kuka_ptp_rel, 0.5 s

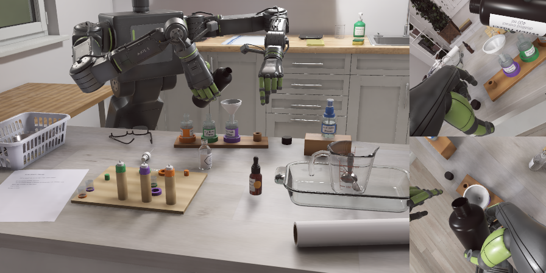R joints 75 22 -58 89 86 -90 98, 477 32 175, -47 69 -56, 68 -13 -72, 48, tips 17 16 124, 21 79 125, 3 80 125, -12 76 122, -28 76 109. L joints 100 58 -106 102 96 -33 -4, 541 185 115, 15 -15 -98, -69 69 -21, 53, tips 15 0 124, 15 -93 125, 6 -43 74, -10 -40 66, -21 -40 59. Torso joints 422. Base. Camera 1732 -747 512, -81 48 -32, 52 86 -3

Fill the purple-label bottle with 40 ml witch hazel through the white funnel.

R: PTP_REL {A1 -0.12, A2 0.18, A3 -0.07, A4 -0.31, A5 0.97, A6 -1.05, A7 -0.97}
R: GRIP(33.7)
R: SET_thumb({thumb_x -1.3, thumb_y -0.1, thumb_z 0.1})
